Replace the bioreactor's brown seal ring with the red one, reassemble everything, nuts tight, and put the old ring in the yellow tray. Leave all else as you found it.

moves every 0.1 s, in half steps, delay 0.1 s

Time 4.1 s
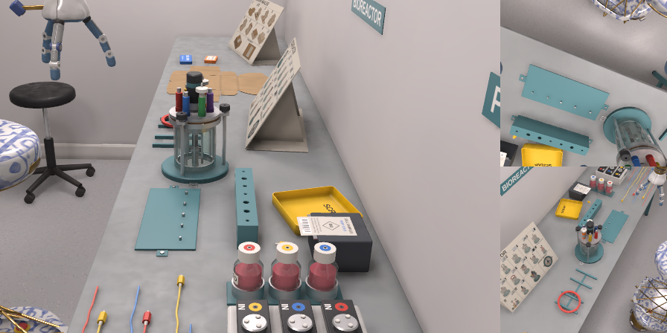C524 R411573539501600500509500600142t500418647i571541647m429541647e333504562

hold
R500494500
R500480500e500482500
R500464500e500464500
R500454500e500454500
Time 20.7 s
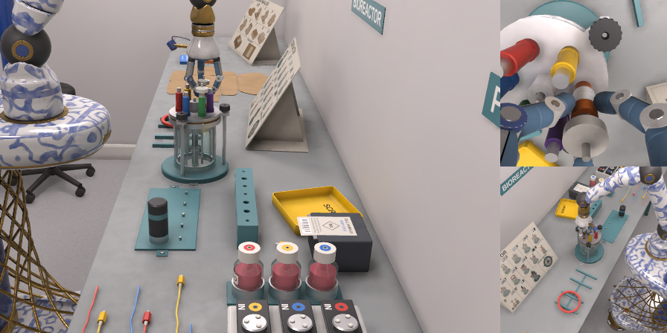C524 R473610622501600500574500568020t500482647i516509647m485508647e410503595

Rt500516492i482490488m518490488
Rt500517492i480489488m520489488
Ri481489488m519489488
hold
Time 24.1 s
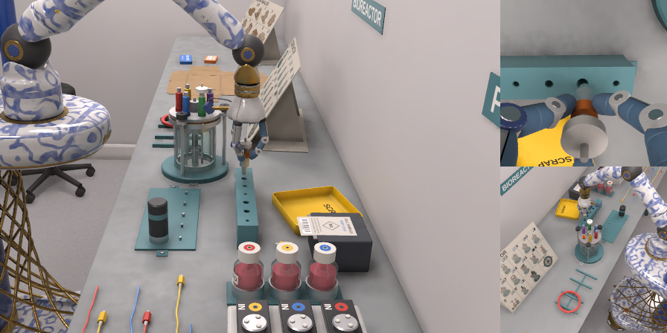C524 R503634569499600500546500589016t500484646i514509646m486508646e436525573

R501510498
R500510500
R500510500
hold
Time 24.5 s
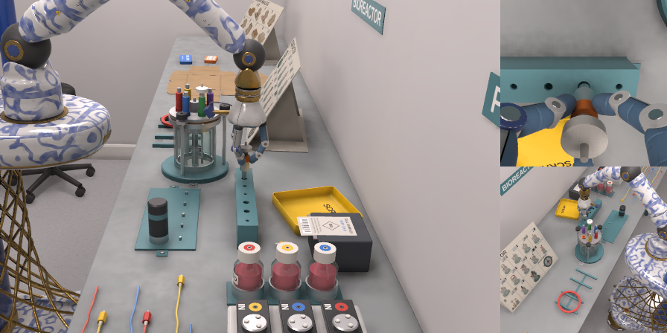C524 R503637569499600500546500589016t500484646i514509646m486508646e437527573

R500502500i483487489
hold
hold
R500514500
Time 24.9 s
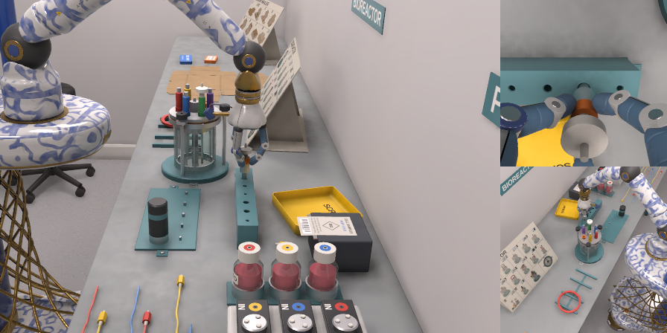C524 R503638569499600500546500589016t500484646i515508646m486508646e438527573

R498528499
R500522500
hold
R499500502
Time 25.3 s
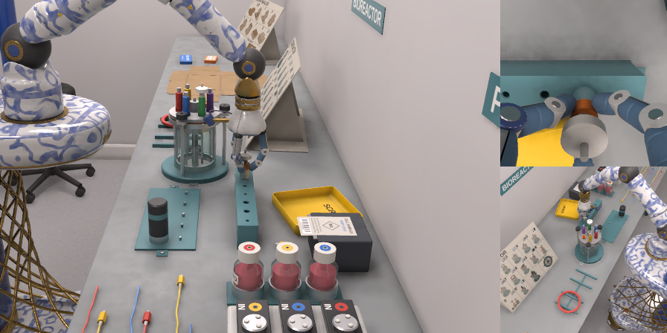C524 R503642569499600500546501589016t500484646i515508646m486508646e439529573

hold
Rt500512494i486491492m514492492
Rt500504498i495497498m505497498
Rt500499500i501500500m499500500
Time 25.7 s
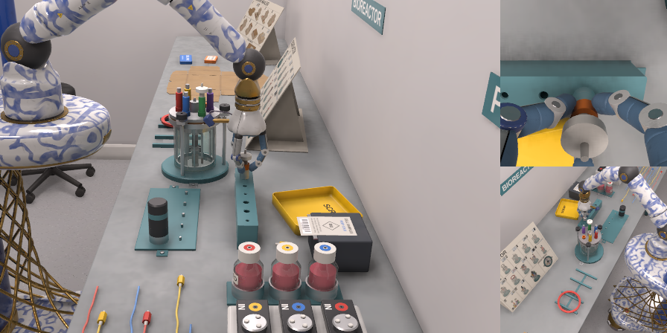C524 R503642569499600500546501589017t500484646i515508646m486508646e439529573

Rt500499500i501500500m499501500
Rt500498500i501501500m499501500
Rt500498500i502501500m498501500
Rt500494500i505503500m495503500
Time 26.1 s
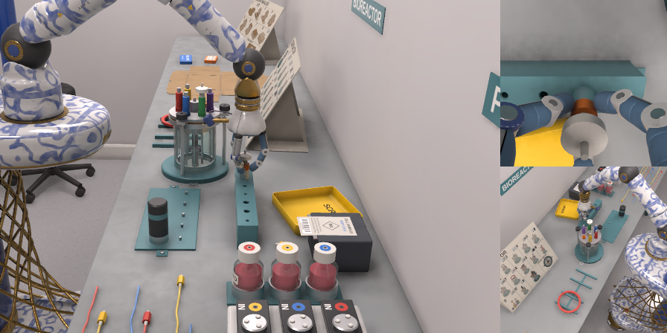C524 R503642569499600500546500589022t500481647i517509647m484509647e439529573

Rt500491500i507504500m492505500
hold
hold
hold
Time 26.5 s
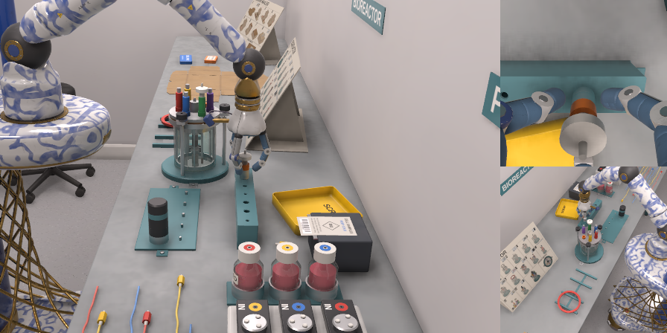C524 R503642569499600500546500589038t500472647i523513647m476514647e439529573

Ri501501500
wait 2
R500476500t500505500i496498500m504498500
R500450500t500505498i494497498m505497498
R498422499t500502500i498499500m502499500
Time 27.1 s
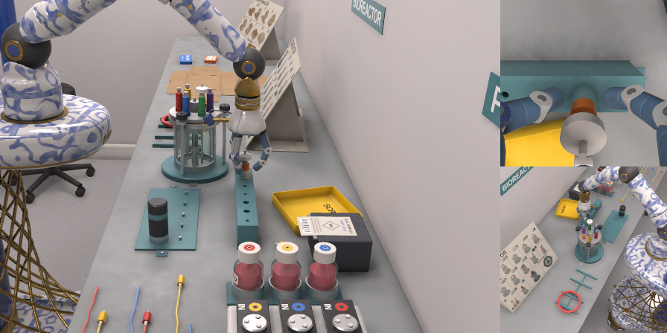C524 R503638569499600500546500589036t500474647i523513647m477513647e437526573

R498406499499502502500t500502499i497498499m502499499
R490400508t500507498i491495497m509495497
R477404519500502500500t500501500i499499500m501499500
R461416535500502500500t500505498i493496497m507496497
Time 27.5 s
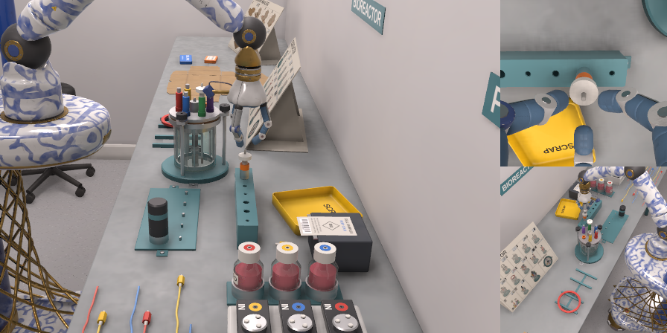C524 R501619570499600499547501588023t500480645i516509645m483510645e428516575

R445428549500504500500t500497502i504502502m496502502
R436440560i504502502
R431448564502504501500
R429456567
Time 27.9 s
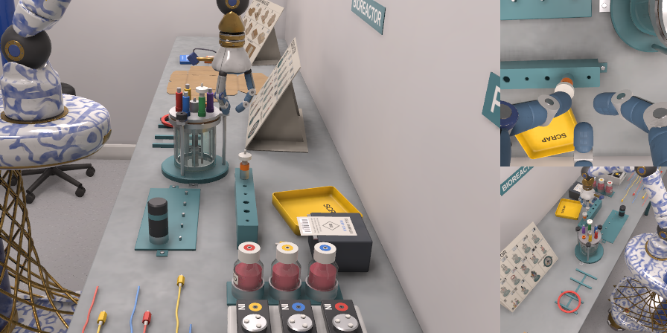C524 R489604580501600499549500587027t500478646i518510646m481511646e414504581

R430460570501504503500
R429464572
R428468573502504501500
R430474574
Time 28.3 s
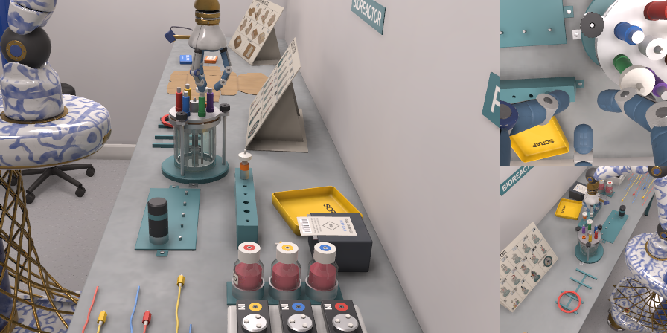C524 R474596595500600500551500586029t500477647i520511647m480511646e399497586

R431484575502502501500
R441508567501504503500
R452532553
R472560532
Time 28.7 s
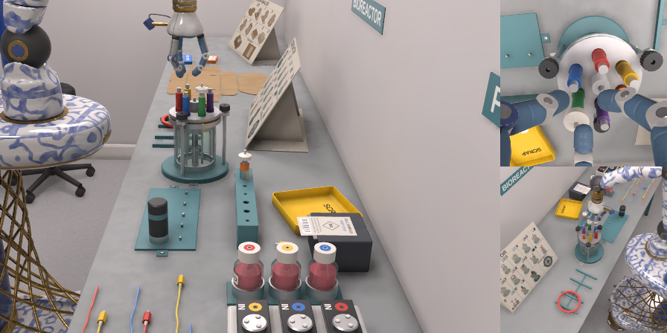C524 R460595609500600500554500584029t500477647i520511647m480511646e391495589

R490576513500500500500
R498568503
R499548502
R498524499
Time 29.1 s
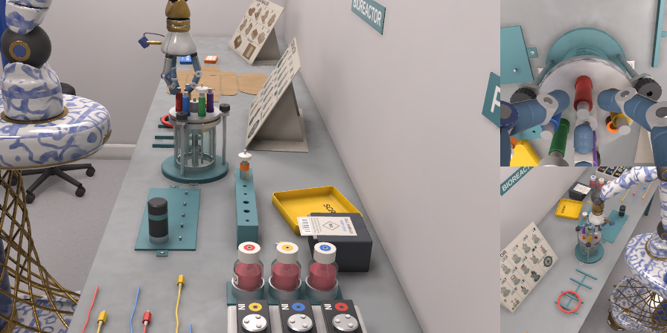C524 R458609612500600500554500584029t500477647i520511647m480511646e398497590

hold
hold
hold
Rt500503500i497499500m502499500
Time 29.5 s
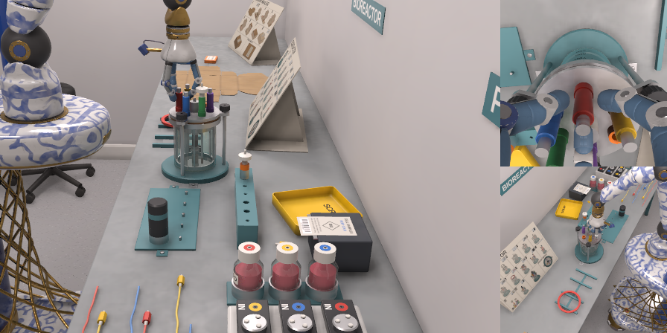C524 R458611612500600500554500584029t500477647i520511647m480511646e398497590

Rt500505500i495498500m504498500
Rt500505500i495497500
Rt500505500i495497500m504498500
Rt500505500i495497500m504498500
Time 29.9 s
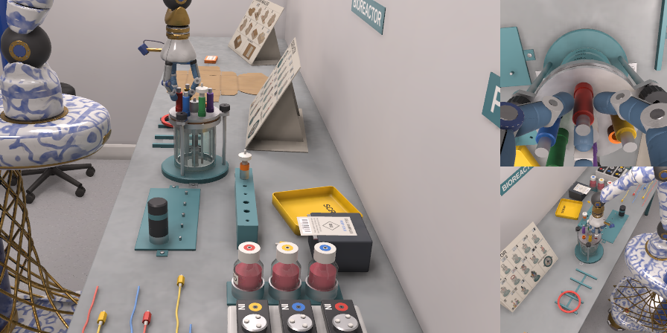C524 R458611612500600500554500584019t500483647i515509647m484509646e398497590

Rt500505500i495497500m504498500
Rt500501500i499499500m504498500
Rt500504498i495497497m503498498
Rt500510495i488493493m511494494
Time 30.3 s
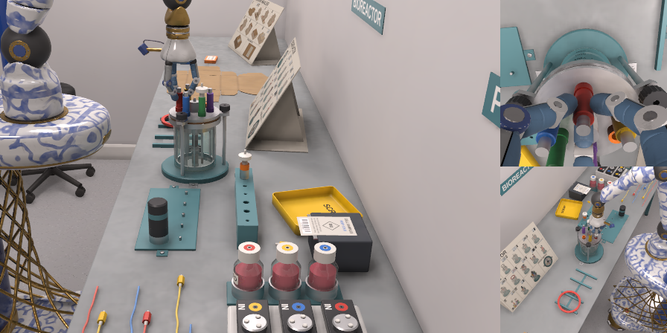C524 R458611612500600500554500584015t500485647i513508647m486508647e398497590

Rt500513493i484491490m514492491
Rt500512494i485491491m513492492
hold
hold
R500474500
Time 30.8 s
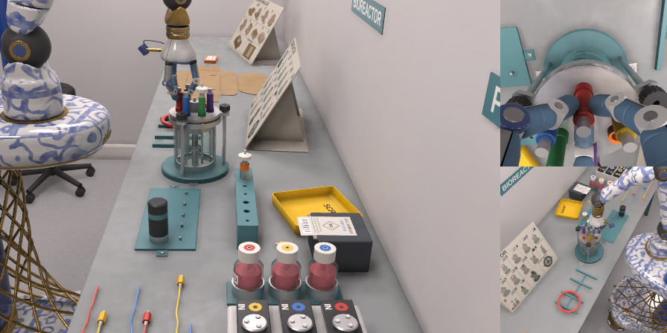C524 R458611612500600500554500584012t500487646i512507646m487508646e398497590

R502446501
R500416500
R500396500t500512494i483490490m514491492
R502386501t500514493i482489489m516490490
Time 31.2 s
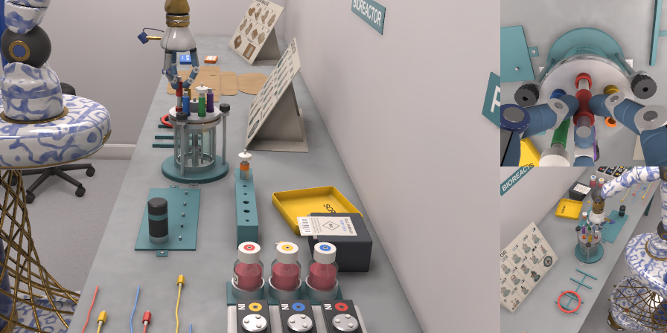C524 R458598612500600500554500584012t500487646i512507646m487508646e389494589

R503384499t500516492i480488487m518489489
R505384496
R510390487t500515492
R523416462
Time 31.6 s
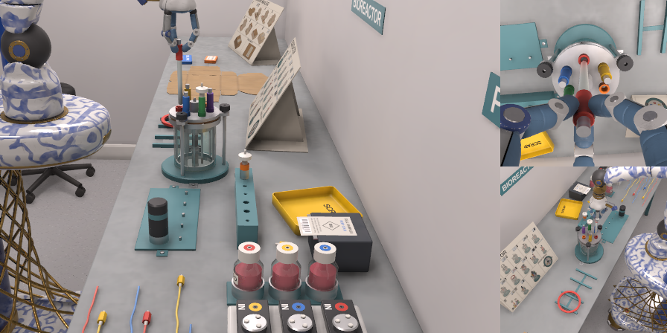C524 R458573612501600500554500584012t500487646i512507646m487508646e381493589

R539448435499498502500
R553486415
R558516407500498500500
R557534406500496500500
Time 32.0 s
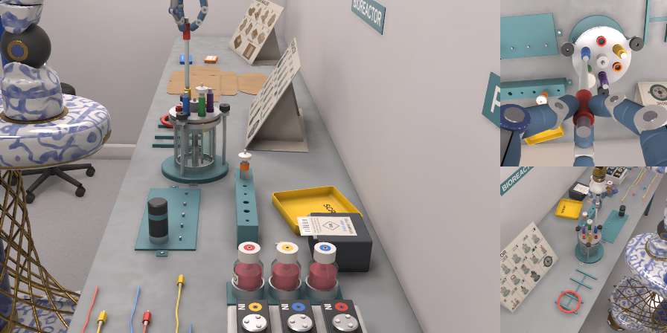C524 R467565598500600500553500585012t500487646i512507646m487508646e388494586

R554544406
R554550406
R554552411499498497500
R554556411499496497500
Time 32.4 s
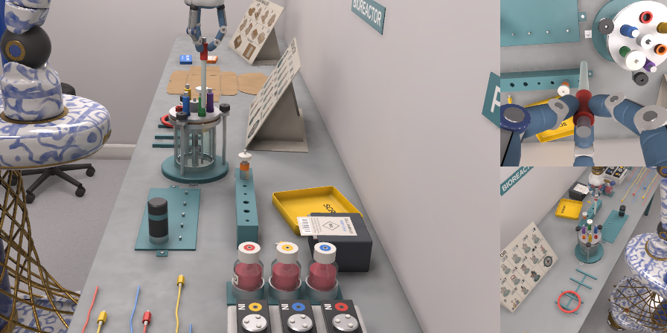C524 R479574578499600500551500586012t500487646i512507646m487508646e401498581

R551558412
R551560412498498499500
R550560416
R550562416499498497500
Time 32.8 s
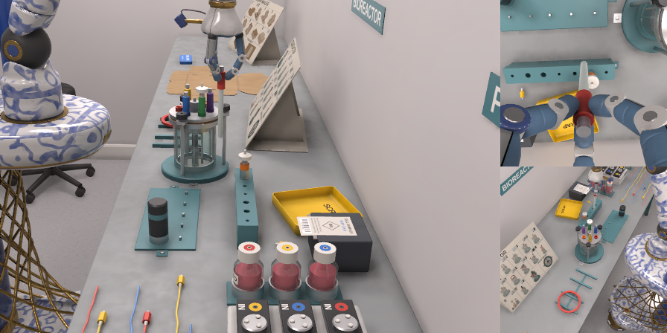C524 R490586559499600500549500587012t500487646i512507646m487508646e415506574

R549566415501496498500
R546570420
R542572430498498499500
R529564452
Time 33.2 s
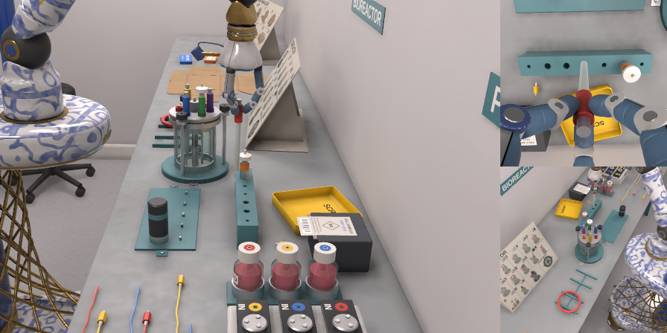C524 R500600542499600501547499588012t500487646i512507646m487508646e427518565

R515552474
R507530492499498497500
R503510499t500513493i483490489m515490491
R500500500t500511494i485492491m513491492
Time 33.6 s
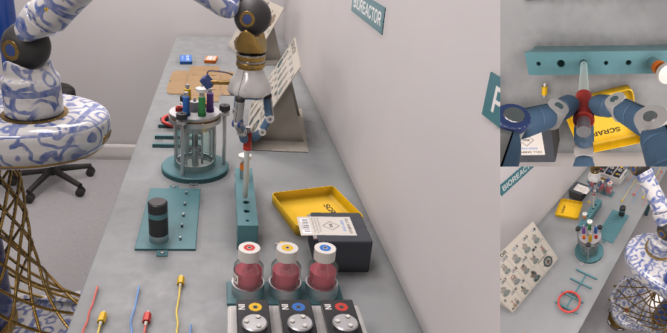C524 R504610537500600500546500589012t500487646i512507646m487508646e430522562

Rt500511495i486492492m512492493
hold
R502504501
R503508502499500502500
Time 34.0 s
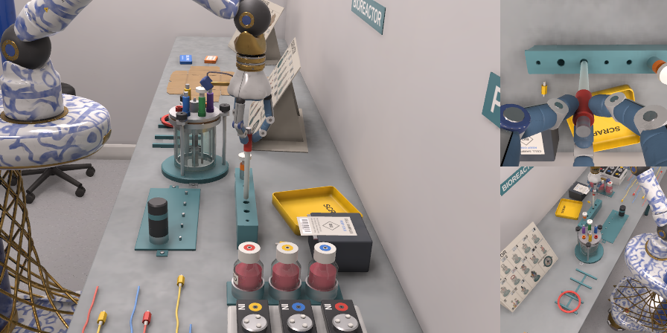C524 R504610537500600500546500589012t500486646i512507646m487507646e431522562

R503510502
R502510501499500502500
R500510500
R500508500
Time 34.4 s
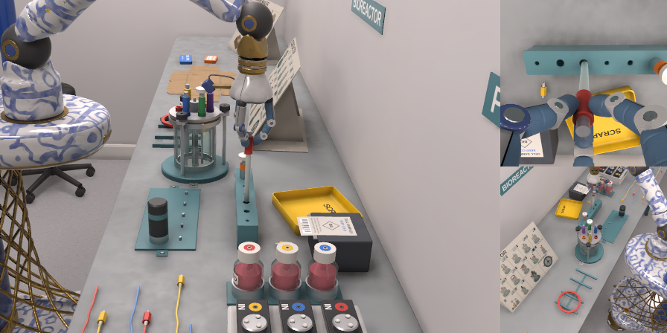C524 R504612537499600500546501589012t500486647i512507646m487507646e432524562

R500504500
hold
R500500500
hold
R500502500
R500518500
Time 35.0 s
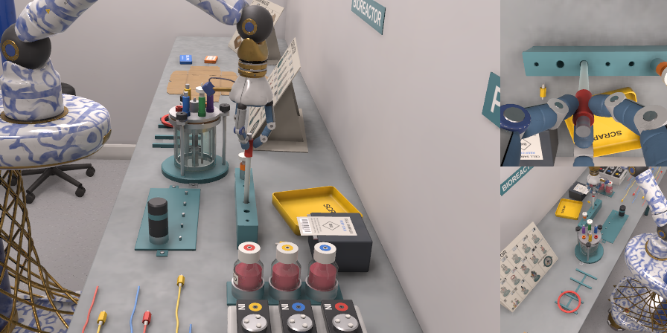C524 R504613537499600500546501589012t500486647i512507646m487508646e432524562

R500534500
R500546500
R500548500
R500538500
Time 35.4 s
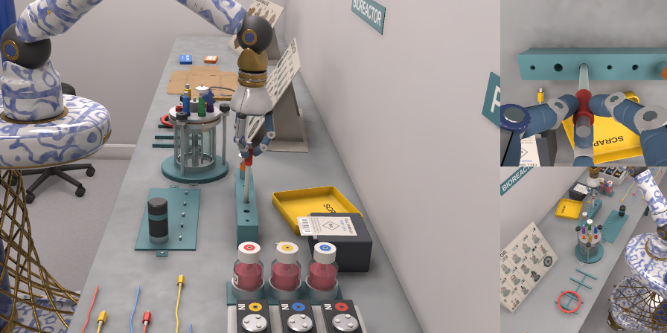C524 R504621537499600500546501589012t500486647i512507646m487508646e434527561

R497526501
R499512502
hold
R500500500
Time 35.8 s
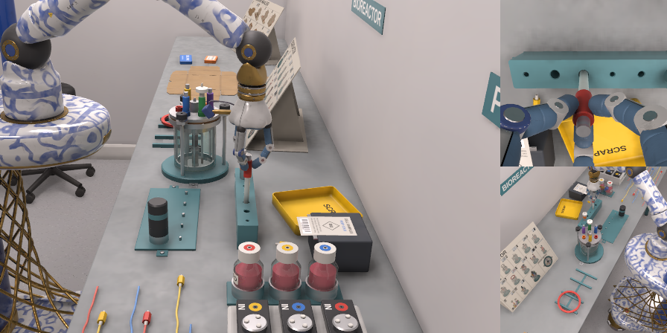C524 R504626537499600500546501589012t500486647i512507646m487508646e435528561

hold
Rt500509496i489494494m509494495
Rt500503499i496498499m503498499
Rt500499500i501500500m499500500
Rt500499500i501501500m499501500
Rt500498499i501501499m499501499
Rt500498499i502501499m498501499
Rt500494500i506503500m495503500
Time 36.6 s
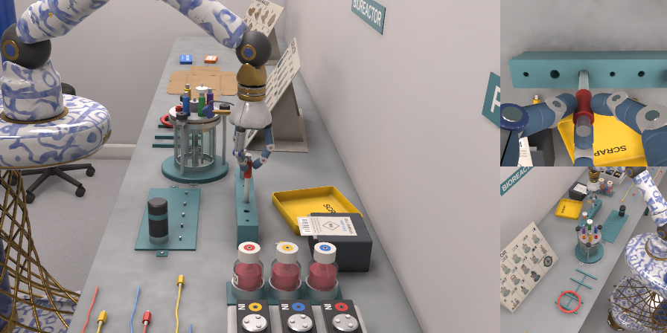C524 R504626537499600500546501589017t500484646i514508647m485509646e435528561

Rt500493500i506503500m494503501
Rm496502501
hold
hold
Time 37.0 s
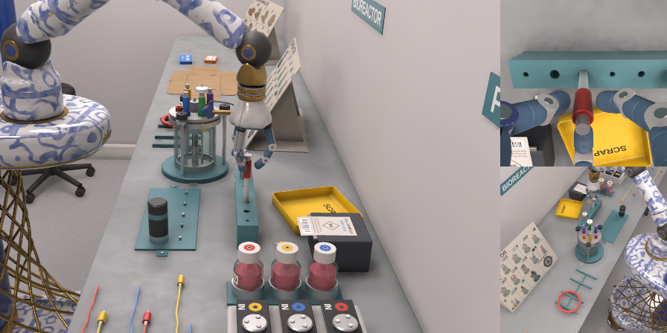C524 R504626537499600500546501589029t500477646i519511646m480511646e435528561

hold
hold
hold
hold
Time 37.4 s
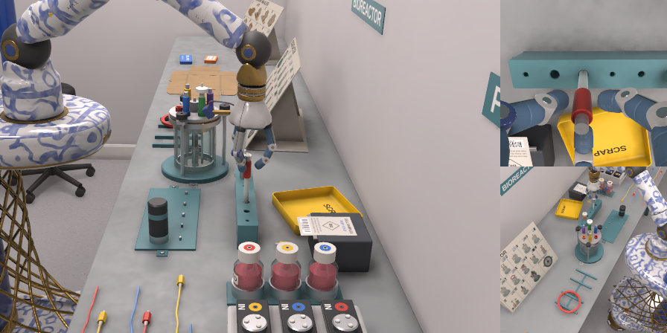C524 R504626537499600500546501589030t500477646i520511646m480511646e435528561

hold
hold
R500472500
R499444502500504500500
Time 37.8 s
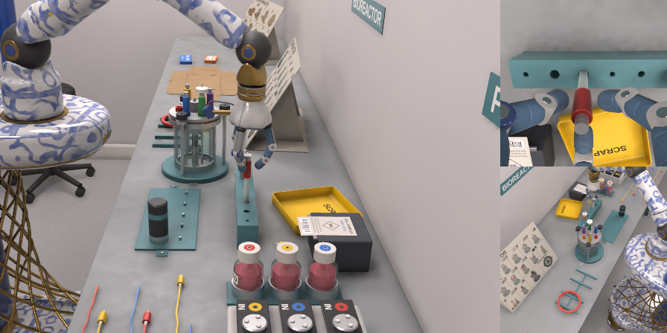C524 R504625537499600500546501589030t500477646i520511646m480511646e435527561

R487420513500514500500
R473412530500524500500
R455420552500530500500
R443436568500532500500
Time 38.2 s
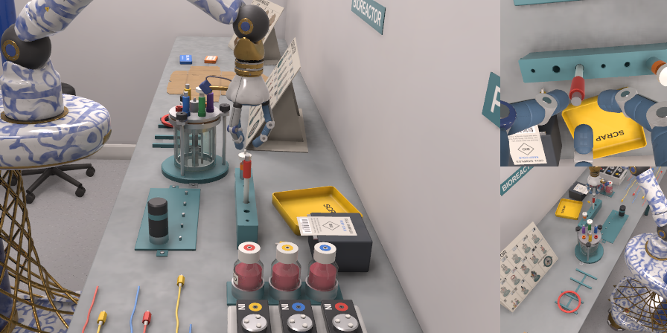C524 R500608542500600499557501582030t500477646i520511646m480511646e426516567

R438452580500532500500
R436460587502530501500
R438468591502530501500
R439474594501532503500
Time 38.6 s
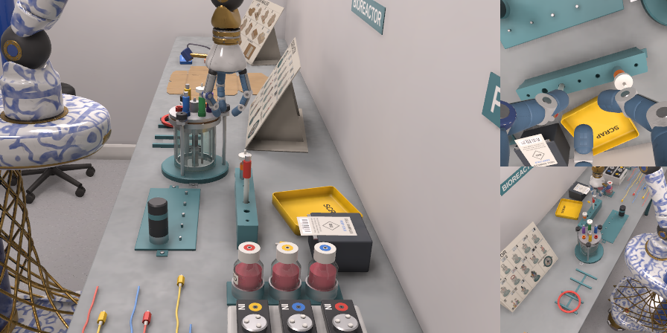C524 R487598559501600500574500567030t500477646i520511646m480511646e412503577

R442478596501532503500
R444482597502532501500
R446490598500530500500
R446498601500530500500
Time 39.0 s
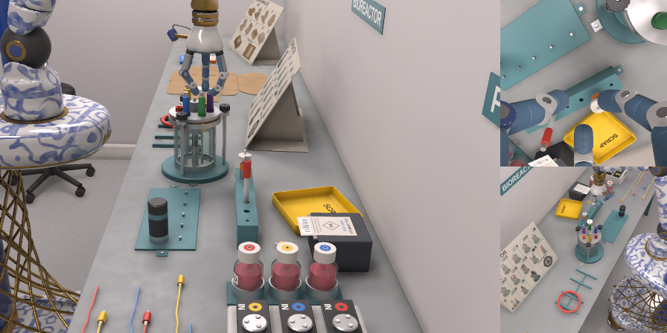C524 R475594579501600500588500548030t500477646i520511646m480511646e399497585

R453512602502532501500
R458526596502530501500
R471548571502524501500
R483564544502520501500
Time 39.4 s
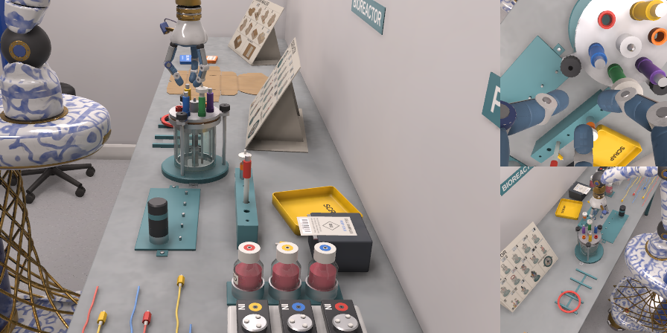C524 R465598599501600499596500528030t500477646i520511646m480511646e395496589

R493564519
R499550506
R499526502
R498508499
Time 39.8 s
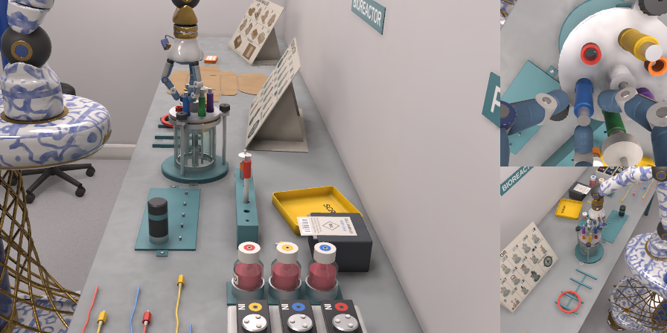C524 R463610603500600500598500521030t500477646i520511646m480511646e400498591

hold
hold
Rt500502500i498499500m502499500
Rt500504500i496498500m504498500
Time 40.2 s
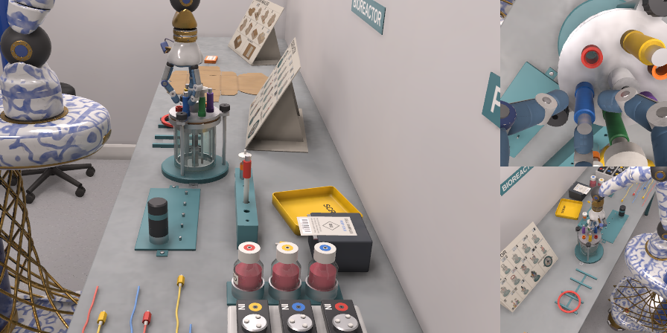C524 R463610603500600500598500521029t500477646i519511646m480511646e400498591

Rt500504500
Rt500504500i496498500m504498500
Rt500504500i496498500m504498500
Rt500504500i496498500m504498500
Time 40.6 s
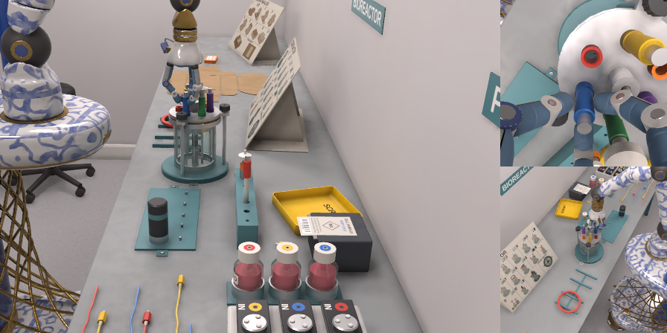C524 R463610603500600500598500521019t500482646i515509647m485509647e400498591

Rt500504500i496497500m504497500
Rt500504500i498499500m504497500
R500500500t500502499i496498498m503498498
Rt500508496i489493493m511494493
Rt500513493i482489489m517490489
